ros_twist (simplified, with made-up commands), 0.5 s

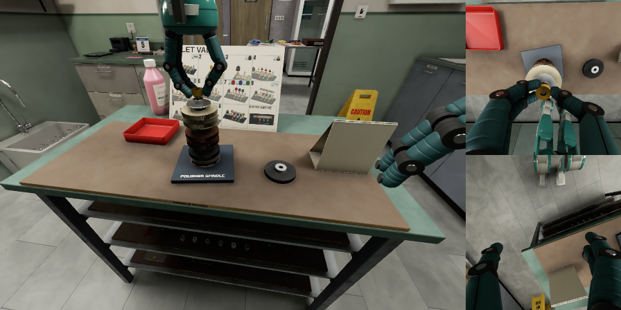R 370 -107 195, 0 0 -100, 0 100 0, 126, tips 0 -75 146, 12 74 147, -12 74 147. L 463 267 203, 0 1 -100, 28 -96 -1, 14, tips 0 18 144, 12 -12 146, -12 -14 147. Base. Camera 185 41 306, 70 38 -60, 47 -88 0

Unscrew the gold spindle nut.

right_twist: {linear: {x: 0.000, y: 0.000, z: 0.000}, angular: {x: 0.00, y: 0.00, z: 0.00}}
right_gripper: {position: 0.126}
right_thumb: {thumb_x: 0.000, thumb_y: 0.000, thumb_z: 0.000}
right_index: {index_x: 0.000, index_y: 0.000, index_z: 0.000}
right_middle: {middle_x: 0.000, middle_y: 0.000, middle_z: 0.000}
left_twist: {linear: {x: 0.002, y: 0.001, z: -0.005}, angular: {x: 0.00, y: 0.00, z: 0.02}}
left_gripper: {position: 0.000}
left_thumb: {thumb_x: 0.000, thumb_y: -0.002, thumb_z: -0.001}
left_index: {index_x: 0.000, index_y: 0.000, index_z: 0.000}
left_middle: {middle_x: 0.000, middle_y: 0.003, middle_z: -0.003}
cmd_vel: {linear: {x: 0.000, y: 0.000}, angular: {z: 0.000}}
